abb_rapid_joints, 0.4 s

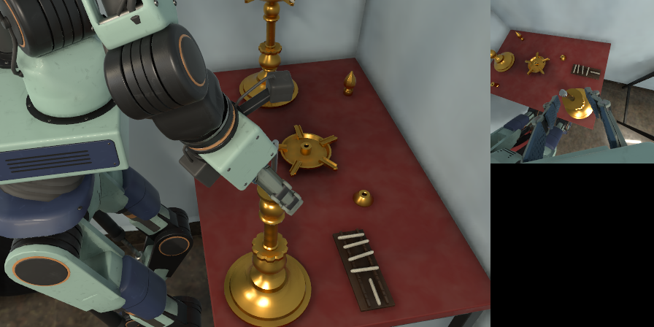R joints 59 11 -5 133 44 48 -128, 298 -233 990, 43 25 -87, 50 -87 0, 60. Torso joints 374. Base. Camera 193 -650 1466, 12 69 -71, 99 -17 0
MoveAbsJ [59.3,11.3,-5.3,132.7,43.8,48.0,-128.0], vmax, fine, tool0;
g_MoveTo 60.3;
Set_torso [374.1];
Set_base [0.0,0.0,0.0];

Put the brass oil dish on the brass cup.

MoveAbsJ [64.1,5.0,-9.8,131.1,33.6,61.2,-132.9], vmax, fine, tool0;
Set_base [-0.1,-0.1,0.0];
